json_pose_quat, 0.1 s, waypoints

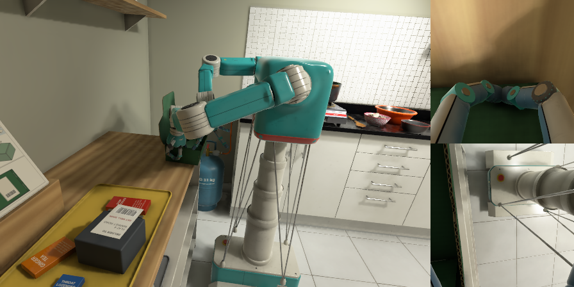R 292 14 887, -19 -17 -97, -71 71 1, 126, tips 0 -105 99, 104 0 101, 0 102 102, -106 0 98. L 449 94 829, 8 -13 -99, 73 68 -3, 20, tips 0 6 118, 7 0 119, 0 -27 120, -26 0 120. Base. Camera 201 1055 1303, 7 -93 -37, -99 -10 7
{"right": {"position": [0.292, 0.014, 0.887], "rotation": [0.120, 0.380, -0.916, 0.044], "gripper": 0.126, "thumb": [0.000, -0.105, 0.099], "index": [0.104, 0.000, 0.101], "middle": [0.000, 0.102, 0.102], "ring": [-0.106, 0.000, 0.098]}, "left": {"position": [0.449, 0.094, 0.829], "rotation": [0.065, 0.398, 0.914, -0.044], "gripper": 0.020, "thumb": [0.000, 0.006, 0.118], "index": [0.007, 0.000, 0.119], "middle": [0.000, -0.027, 0.120], "ring": [-0.026, 0.000, 0.120]}, "base": [0.000, 0.000, 0.000]}

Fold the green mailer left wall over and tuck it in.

{"right": {"position": [0.290, 0.007, 0.877], "rotation": [0.162, 0.367, -0.913, 0.065], "thumb": [0.000, -0.104, 0.099], "index": [0.105, 0.000, 0.099], "middle": [0.000, 0.105, 0.099], "ring": [-0.105, 0.000, 0.100]}, "left": {"position": [0.449, 0.094, 0.830], "rotation": [0.060, 0.398, 0.915, -0.042], "gripper": 0.023, "thumb": [0.000, 0.007, 0.119], "index": [0.008, 0.000, 0.119], "middle": [0.000, -0.028, 0.121], "ring": [-0.027, 0.000, 0.120]}}
